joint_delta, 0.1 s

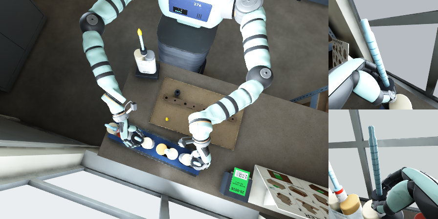R joints 100 42 -94 65 104 -18 73, 714 -22 256, 11 76 -64, 99 -10 5, 24, tips 12 20 104, 18 57 105, 4 57 105. L joints 91 45 -68 66 74 -94 146, 729 221 255, 45 -22 -87, -44 -90 0, 24, tips 13 -20 104, 18 -57 105, 3 -57 105. Torso joints 229. Base. Camera 721 90 1061, -20 -7 -98, -31 95 0

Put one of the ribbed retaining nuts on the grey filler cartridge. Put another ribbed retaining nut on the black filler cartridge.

R498498501497501499497485t498512497i500493498m500496499 L500499500498500501499485t501485496i499509497m500505498 B500500500
